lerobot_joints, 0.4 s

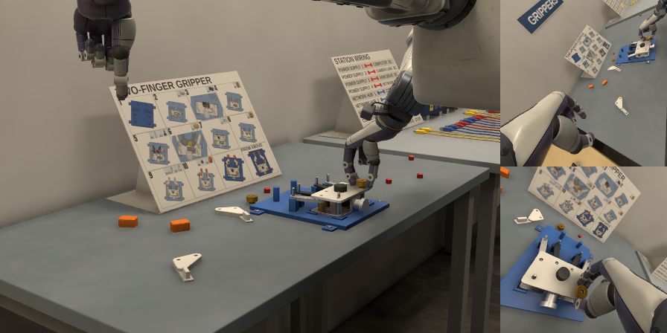R joints 80 33 -128 134 20 -88 126, 368 -123 865, 0 0 -100, 99 -13 0, 23, tips 15 28 125, 24 65 126, 6 66 126, -10 40 66, -21 39 59. L joints 82 115 -74 112 120 -68 -41, 338 502 1129, 0 -1 -100, -82 58 0, 17, tips 15 -25 124, 15 -70 126, 7 -44 74, -10 -40 66, -22 -39 59. Torso joints 758. Base. Camera -401 1024 1233, 67 -70 -24, -72 -69 -2
{"right_j1.pos": 80.2, "right_j2.pos": 33.4, "right_j3.pos": -128.0, "right_j4.pos": 134.3, "right_j5.pos": 19.6, "right_j6.pos": -87.8, "right_j7.pos": 126.2, "right_grip.pos": 24, "right_thumb_x.pos": 14.7, "right_thumb_y.pos": 27.8, "right_thumb_z.pos": 124.8, "right_index_x.pos": 23.8, "right_index_y.pos": 64.6, "right_index_z.pos": 125.7, "right_middle_x.pos": 6.5, "right_middle_y.pos": 66.3, "right_middle_z.pos": 125.8, "right_ring_x.pos": -9.9, "right_ring_y.pos": 40.3, "right_ring_z.pos": 65.7, "right_little_x.pos": -21.1, "right_little_y.pos": 39.4, "right_little_z.pos": 59.2, "left_j1.pos": 82.4, "left_j2.pos": 115.0, "left_j3.pos": -73.8, "left_j4.pos": 111.6, "left_j5.pos": 120.2, "left_j6.pos": -68.3, "left_j7.pos": -40.7, "left_grip.pos": 18, "left_thumb_x.pos": 14.9, "left_thumb_y.pos": -24.7, "left_thumb_z.pos": 124.4, "left_index_x.pos": 15.1, "left_index_y.pos": -69.9, "left_index_z.pos": 125.7, "left_middle_x.pos": 6.5, "left_middle_y.pos": -43.8, "left_middle_z.pos": 73.9, "left_ring_x.pos": -10.1, "left_ring_y.pos": -40.3, "left_ring_z.pos": 65.9, "left_little_x.pos": -21.7, "left_little_y.pos": -39.4, "left_little_z.pos": 59.4, "t1.pos": 757.6, "forward.pos": 0.0, "left.pos": 0.0, "turn_left.pos": 0.0}

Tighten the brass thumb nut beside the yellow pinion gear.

{"right_j1.pos": 78.7, "right_j2.pos": 34.3, "right_j3.pos": -126.7, "right_j4.pos": 134.1, "right_j5.pos": 18.9, "right_j6.pos": -88.1, "right_j7.pos": 124.8, "right_grip.pos": 4, "right_thumb_x.pos": 16.3, "right_thumb_y.pos": 43.7, "right_thumb_z.pos": 120.2, "right_index_x.pos": 22.6, "right_index_y.pos": 55.3, "right_index_z.pos": 123.7, "right_middle_x.pos": 6.0, "right_middle_y.pos": 58.2, "right_middle_z.pos": 123.5, "right_ring_x.pos": -9.9, "right_ring_y.pos": 40.3, "right_ring_z.pos": 64.7, "right_little_x.pos": -20.7, "right_little_y.pos": 38.8, "right_little_z.pos": 58.4, "left_j1.pos": 82.4, "left_j2.pos": 115.1, "left_j3.pos": -73.9, "left_j4.pos": 111.6, "left_j5.pos": 120.2, "left_j6.pos": -68.2, "left_j7.pos": -40.8, "left_grip.pos": 18, "left_thumb_x.pos": 14.8, "left_thumb_y.pos": -24.7, "left_thumb_z.pos": 124.4, "left_index_x.pos": 14.9, "left_index_y.pos": -69.7, "left_index_z.pos": 125.7, "left_middle_x.pos": 6.5, "left_middle_y.pos": -43.5, "left_middle_z.pos": 73.7, "left_ring_x.pos": -10.1, "left_ring_y.pos": -40.3, "left_ring_z.pos": 66.0, "left_little_x.pos": -21.0, "left_little_y.pos": -39.5, "left_little_z.pos": 58.6, "t1.pos": 758.2, "forward.pos": 0.0, "left.pos": 0.0, "turn_left.pos": 0.0}
